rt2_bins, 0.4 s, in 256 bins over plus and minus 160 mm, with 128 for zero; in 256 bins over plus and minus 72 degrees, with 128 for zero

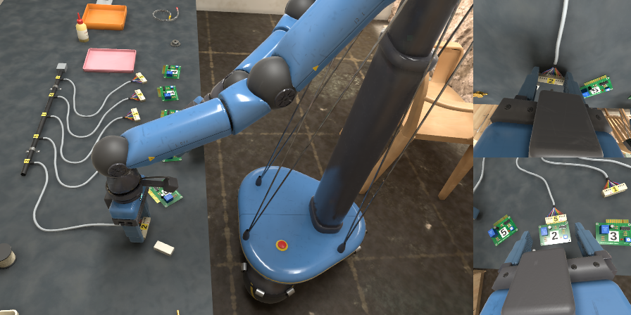R 485 158 50, 69 15 -71, 20 -98 0, 88. L 547 410 26, -12 1 -99, -12 -99 0, 51. Camera 427 864 755, -11 -67 -73, -99 5 10

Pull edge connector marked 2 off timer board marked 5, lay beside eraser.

0 128 128 128 128 128 127 17 128 130 119 128 128 126 146
